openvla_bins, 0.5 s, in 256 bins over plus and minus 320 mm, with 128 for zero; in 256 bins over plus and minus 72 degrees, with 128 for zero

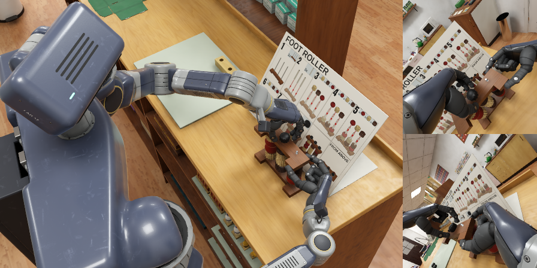R 265 79 1158, -52 -64 57, 85 -46 26, 33, tips 15 14 124, 15 78 125, 6 45 63, -10 43 56, -22 42 51. L 230 6 1188, 10 63 77, -98 21 -5, 37, tips 14 -20 125, 24 -73 126, 6 -73 125, -10 -41 65, -22 -39 59. Base. Camera 1972, -10 -62 -78

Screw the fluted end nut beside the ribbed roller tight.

128 128 128 128 128 128 48 128 128 128 128 128 128 128 128 128 128 128 128 128 128 128 128 128 128 121 79 67 61 128 126 128 128 132 128 128 131 128 128 128 128 128 128 128 128 128 128
